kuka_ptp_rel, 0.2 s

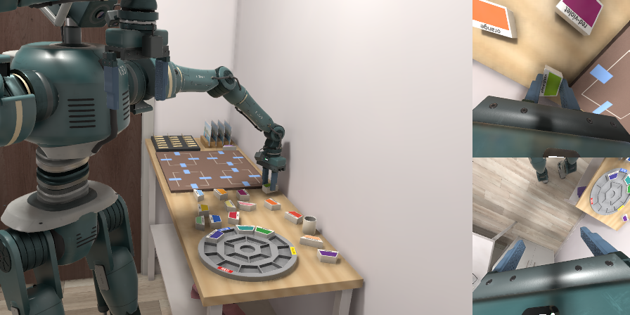R joints 137 33 -97 106 -47 98 -107, 336 -105 503, 0 0 -100, 0 100 0, 110. L joints 32 86 -92 46 -41 49 -169, 180 744 33, 0 -1 -100, -95 32 -1, 33. Torso joints 487. Base. Camera 940 -722 683, -50 81 -32, 83 55 7

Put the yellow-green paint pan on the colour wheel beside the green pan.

L: PTP_REL {A1 1.63, A2 3.35, A3 1.32, A4 4.63, A5 -4.09, A6 0.56, A7 4.27}
L: GRIP(28.4)
